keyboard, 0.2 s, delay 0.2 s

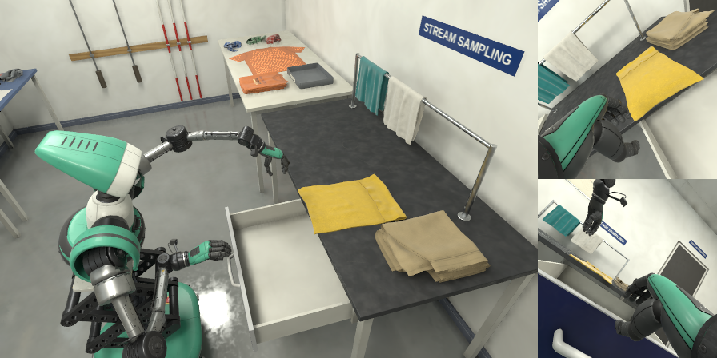R -248 1021 836, 76 61 20, 60 -79 15, 44, tips 15 17 124, 21 76 126, 4 77 125, -13 77 122, -28 79 109. L -24 876 1151, 7 100 -5, -98 6 -17, 44, tips 15 -18 124, 21 -77 125, 4 -77 125, -12 -77 122, -28 -79 109. Base. Camera 1830, -4 62 78, 100 7 0

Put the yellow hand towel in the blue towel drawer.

R> d36 r12 w9 k1 q1 j5
